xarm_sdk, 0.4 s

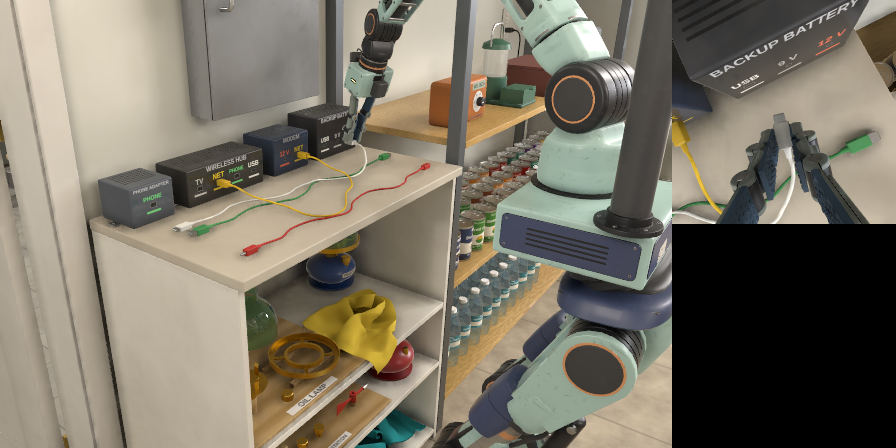R 632 -208 924, 33 -7 -94, -21 -98 0, 16. Base. Camera -238 1017 1315, 55 -74 -39, -80 -60 0
arm.set_servo_cartesian([631.9, -207.6, 924.2, 179.9, -19.9, -12.0])
arm.set_gripper_position(97)
base.move(0.0, 0.0, 0.0)

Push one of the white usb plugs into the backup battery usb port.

arm.set_servo_cartesian([665.5, -199.6, 906.7, 179.9, -20.1, -0.7])
arm.set_gripper_position(0)
base.move(0.1, 0.0, 0.0)
